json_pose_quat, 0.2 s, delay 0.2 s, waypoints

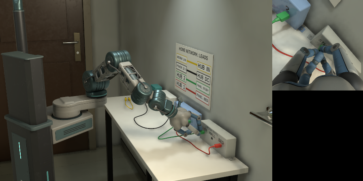R 329 -606 51, 64 -38 -66, -52 -85 -1, 1, tips 0 -7 158, 22 0 157, 0 13 157, 12 0 137. Base. Camera -940 -1351 666, 72 63 -28, 66 -75 0
{"arm": {"position": [0.329, -0.606, 0.051], "rotation": [0.105, 0.877, -0.251, 0.397], "gripper": 0.001, "thumb": [0.000, -0.007, 0.158], "index": [0.022, 0.000, 0.157], "middle": [0.000, 0.013, 0.157], "ring": [0.012, 0.000, 0.137]}, "base": [0.000, 0.000, 0.000]}

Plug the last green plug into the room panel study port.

{"arm": {"position": [0.332, -0.610, 0.046], "rotation": [0.104, 0.878, -0.252, 0.394], "gripper": 0.000, "thumb": [0.000, -0.005, 0.152], "middle": [0.000, -0.001, 0.152], "ring": [0.011, 0.000, 0.137]}, "base": [0.000, 0.000, 0.001]}
